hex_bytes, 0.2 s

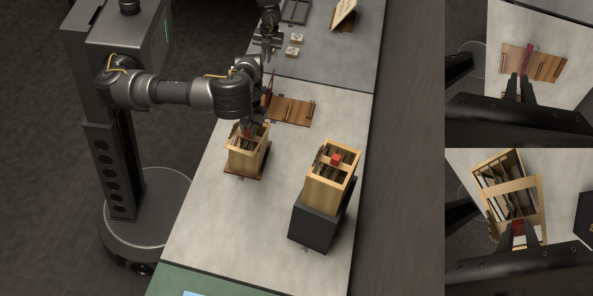R 93 1222 1115, 0 100 0, 90 0 -43, 23. L 177 1205 1487, 0 100 0, 96 0 -28, 9. Camera 1428, 0 76 65, 100 0 0

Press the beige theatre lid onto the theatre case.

9497E580481580A6E3FFF801800800800800800E96
